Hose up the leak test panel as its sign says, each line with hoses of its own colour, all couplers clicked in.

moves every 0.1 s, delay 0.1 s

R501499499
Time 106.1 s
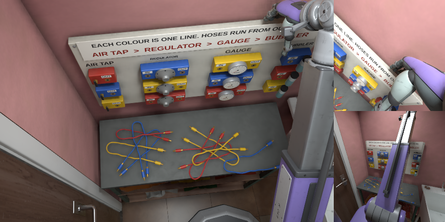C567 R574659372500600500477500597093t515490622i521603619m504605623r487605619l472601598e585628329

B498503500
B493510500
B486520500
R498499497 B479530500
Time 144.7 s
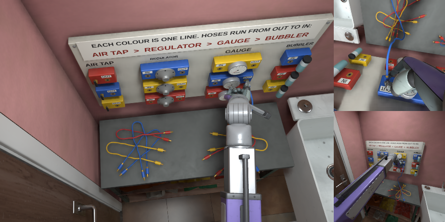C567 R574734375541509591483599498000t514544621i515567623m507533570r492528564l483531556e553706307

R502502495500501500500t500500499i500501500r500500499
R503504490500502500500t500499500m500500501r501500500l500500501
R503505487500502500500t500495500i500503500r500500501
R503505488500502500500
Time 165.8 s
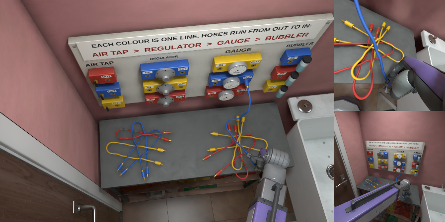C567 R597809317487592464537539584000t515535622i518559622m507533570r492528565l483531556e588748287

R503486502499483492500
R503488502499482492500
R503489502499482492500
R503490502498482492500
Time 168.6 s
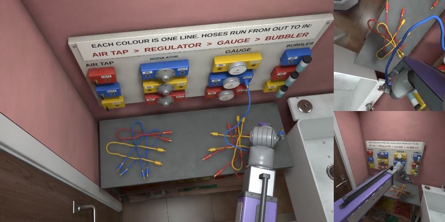C567 R607764337588542521453580536000t516535622i517559622m507533570r492528565l483531556e571721295

R501467516497483490500
R501465516497483490500
R502464517497483490500
R502462519498483490500
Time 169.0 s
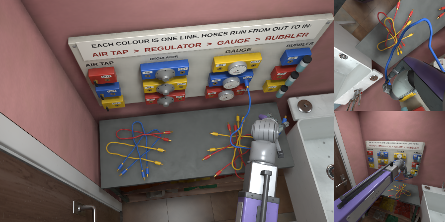C567 R608751344586532540458588522000t516535622i517559622m507533570r492528565l483531556e571713297

R502462520498483490500t502516494i502487496r500501498
R502459521499482490500t502514495i501489497
R502458522499482491500
R502458523499483491500t502516494i502485496
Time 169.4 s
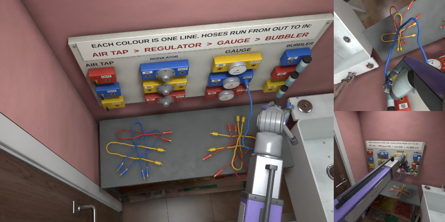C567 R608735353578522559466594509000t516535622i517559622m507533570r492529564l483531556e572702300

R502457525499483491500t502519492i503482494
R502460525500484491500t503522491i504480493
R502465524501486492500t503524489i504477491
R501474522501489494500t504526488i502474489
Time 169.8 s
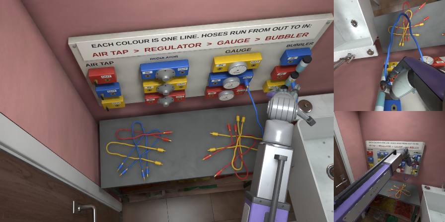C567 R609718364564515576477597500000t516536621i519559622m507533570r492529564l483531556e575690305

R500482519500492496500t506526487i499472488
R499491512i503472488
Rt508523489i504476490
Rt506516493i502485495m500500499
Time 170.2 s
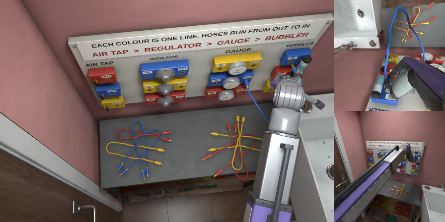C567 R608710372555512582483598498000t514536621i516559622m507533570r492529564l483531556e577685310

Rt505512495i502488496
R501499499500499500500t502512495
hold
Rt500511496
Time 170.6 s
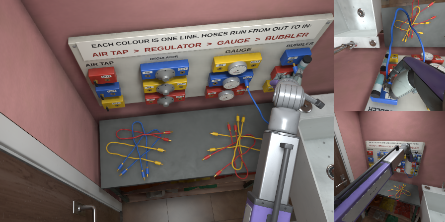C567 R608710372555511583483598498000t518536621i516560622m507533570r492529564l483531556e577685310

hold
hold
hold
hold
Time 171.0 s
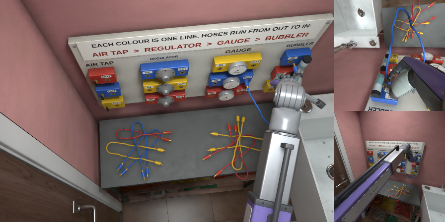C567 R609710372555511583483598498000t517536621i516560622m507533570r492529564l483531556e577685310

hold
R499504502
R499507505t499512496
R499506506
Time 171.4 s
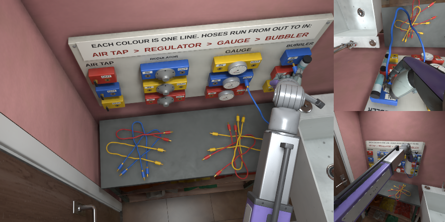C567 R608711373555511583483598498000t517536621i516560622m507533570r492529564l483531556e577685310

R499501504
R497497501
R496496500
R496496500
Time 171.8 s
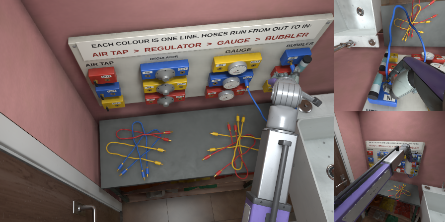C567 R607712374555511583483598498000t516536622i516560622m507533570r492529564l483531556e577686312

R498497501
hold
R500499500
hold
hold
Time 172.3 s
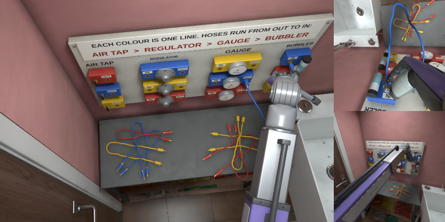C567 R607711375555511583483598498000t516536622i516560622m507533570r492529564l483531556e576685313

R498498502499507500500t501515494i503483495
R497498504498513500500t501516493
R496497507t501518492i503480493
R497496508500504500500t502522490i504476491
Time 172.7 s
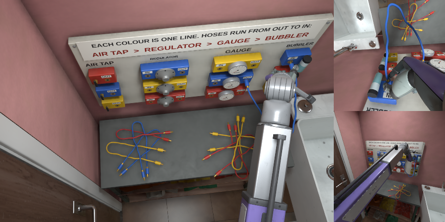C567 R606711375563513576483598498000t516537621i517560622m507533570r492529564l483531556e573685316

R498496509500501500500t502525488i505473489
R499496509t504528485i506469486
R499496510t504531483i507466484
R499496511t505533481i507463481
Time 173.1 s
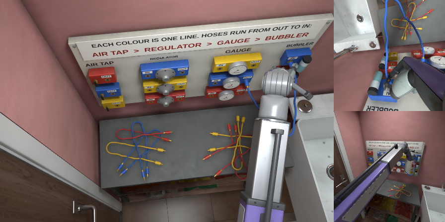C567 R606710377565513575482598498000t516538621i517560622m507533570r492529564l483531556e571684319

R499495511
R499495511
R498497511i506461480
R497499510
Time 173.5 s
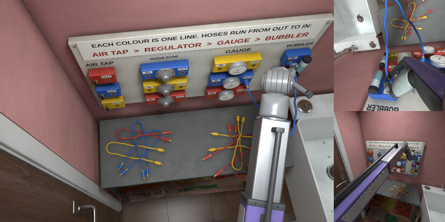C567 R606709377565514575482598497000t517541620i518562622m507533570r492529564l483531556e571683320

R497500510
hold
hold
R498500511
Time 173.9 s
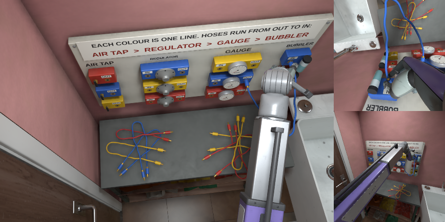C567 R606709378565513575483598497000t518540620i518562622m507533570r492529564l483531556e571683321

R498501511
R499502511
R500501511
R500499509
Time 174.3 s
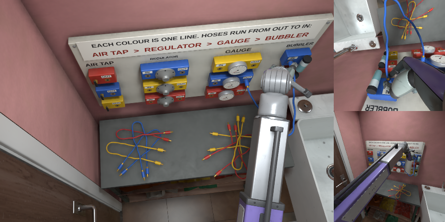C567 R606710379565513575483598498000t518540620i517561622m507533570r492529564l483531556e571684321

R499497507
hold
R499497507
hold
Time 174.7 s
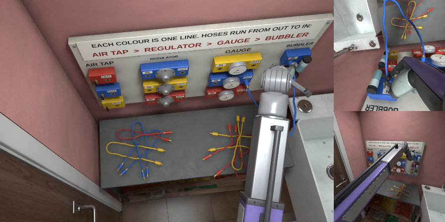C567 R606710379565513575483598498000t519541620i517562622m507533570r492529564l483531556e571684321

hold
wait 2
R499498504
R500499501
R500499498
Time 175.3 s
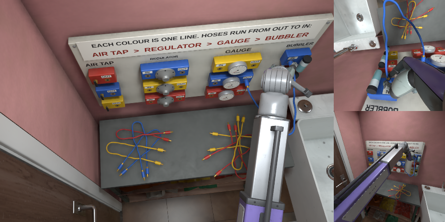C567 R606710379565513575483598498000t518540620i517562622m507533570r492529564l483531556e571684321

R500500497
R500500497
hold
Rt503528484i506465484
Rt504532481i507462481
